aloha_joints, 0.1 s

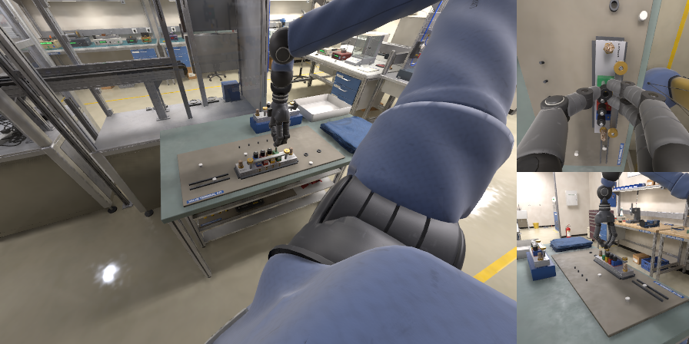R joints 0 122 -12 123 -63 20 -29, 495 -623 136, -1 0 -100, -89 46 0, 9, tips 0 -15 176, 15 16 178, -15 19 178. Torso joints 596. Base. Head -48 44. Camera 109 -69 586, 48 -53 -70, -74 -67 0
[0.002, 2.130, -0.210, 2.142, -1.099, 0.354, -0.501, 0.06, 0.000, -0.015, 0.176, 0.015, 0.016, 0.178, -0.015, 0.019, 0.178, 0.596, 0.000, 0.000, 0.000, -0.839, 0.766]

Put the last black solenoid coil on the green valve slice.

[0.007, 2.125, -0.216, 2.144, -1.094, 0.347, -0.506, 0.00, 0.000, -0.009, 0.174, 0.015, 0.012, 0.177, -0.015, 0.012, 0.176, 0.596, 0.000, 0.000, 0.000, -0.838, 0.766]
